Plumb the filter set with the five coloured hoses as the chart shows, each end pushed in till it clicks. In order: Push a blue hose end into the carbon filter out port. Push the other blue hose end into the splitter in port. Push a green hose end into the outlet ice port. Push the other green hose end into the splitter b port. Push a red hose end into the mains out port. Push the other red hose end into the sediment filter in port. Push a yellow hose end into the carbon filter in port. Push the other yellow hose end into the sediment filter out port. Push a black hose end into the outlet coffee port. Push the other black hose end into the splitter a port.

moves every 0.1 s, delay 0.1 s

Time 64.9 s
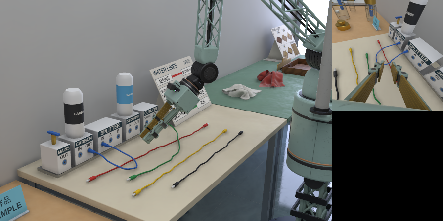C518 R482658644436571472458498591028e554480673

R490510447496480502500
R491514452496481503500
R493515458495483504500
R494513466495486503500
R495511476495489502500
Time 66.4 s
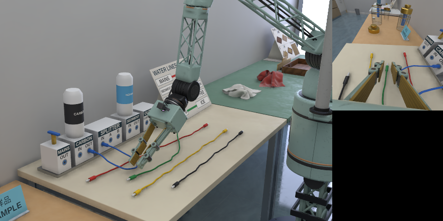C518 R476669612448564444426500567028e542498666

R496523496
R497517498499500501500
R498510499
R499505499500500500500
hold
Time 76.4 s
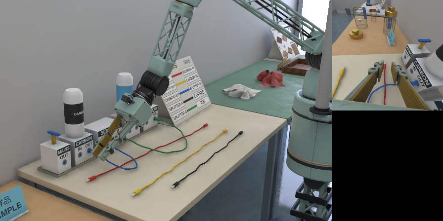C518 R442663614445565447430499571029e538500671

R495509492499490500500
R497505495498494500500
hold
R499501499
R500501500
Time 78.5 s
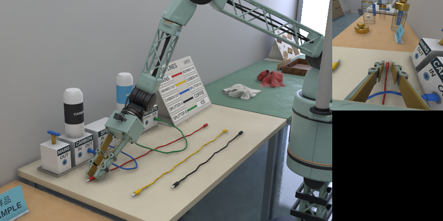C518 R438678608452564440422500562029e529518671

hold
hold
hold
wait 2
R500494500500501500500
R500487500500502500500
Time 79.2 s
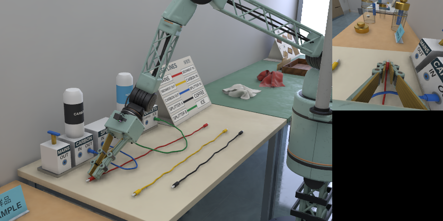C518 R438678608452564440422500562012e529518671

R500479500500507500500
R499475499500511500500
R497472498501516500500
R496473497501518499500
R496478497501519500500
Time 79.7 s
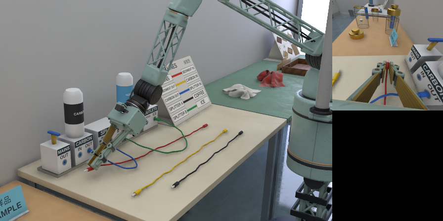C518 R437667608444564447432501573012e535508667

R496484497501519500500
R496491497502519501500
R496497497502519501500
R496500497502519501500
R496500498501518500500
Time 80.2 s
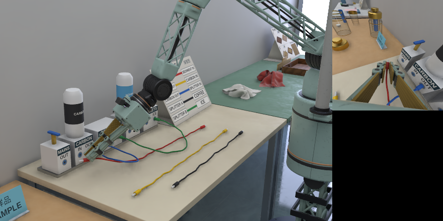C518 R435660606430564470461501592012e545501651

R496500498501518500500
R496500497501518500500
R497501497502517501500
R497500497502517501500
R496501498502518501500
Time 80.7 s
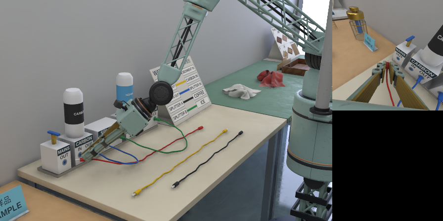C518 R432659605424565489487501599012e549502641

R496501497501518500500
R495502497501518500500
R494502498501519501500
R491506499501520501500
R487510502501521501500
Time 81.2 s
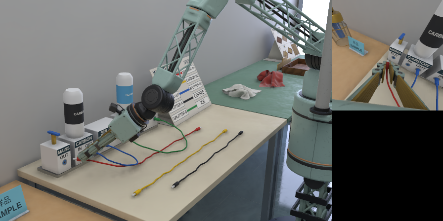C518 R429660604426565516522501598012e551512627

R484513504501519500500
R483514505501517501500
R485512506501514502500
R489510505501510502500
R493505503500506501500
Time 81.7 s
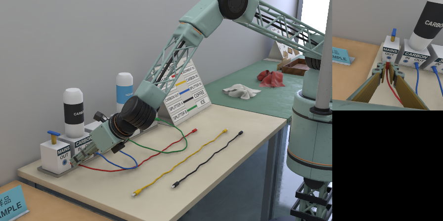C518 R422666606435565538550500587012e547527621

R496502501500503501500
hold
hold
hold
hold
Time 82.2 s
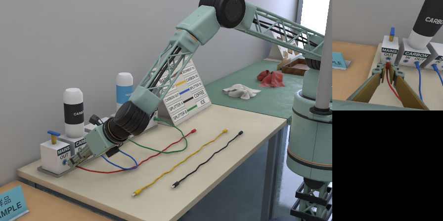C518 R420667607436564542555500584012e545532620

R499500501
R497500502
R496501503499500499500
R495501504
R495500504
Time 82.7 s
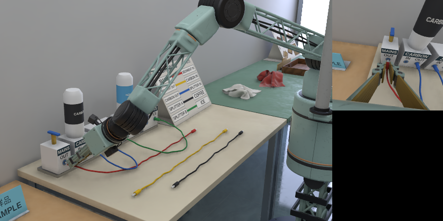C518 R418668608437565542555500584012e544532621

R495499503
R495499503
R494499503
R494499504
R493500504
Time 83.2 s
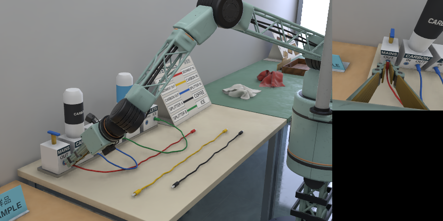C518 R416667609437566541555500584012e543533622

R494500504
R492500505
R491500506
R490500506
hold
